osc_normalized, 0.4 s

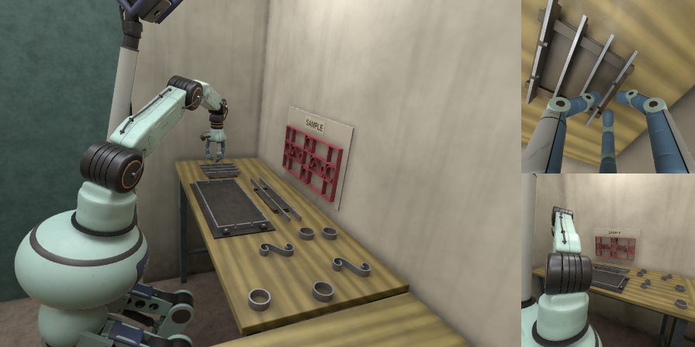R 266 600 53, 0 0 -100, -22 98 0, 26, tips 0 -21 146, 18 11 147, -18 11 147. Base. Camera 209 -833 507, 18 92 -34, 98 -17 8

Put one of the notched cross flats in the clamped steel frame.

[0.005, 0.004, -0.026, -0.007, 0.003, -0.014, 0.66, 0.000, 0.016, 0.000, -0.013, -0.010, 0.004, 0.018, -0.011, 0.005, 0.000, 0.000, 0.000]
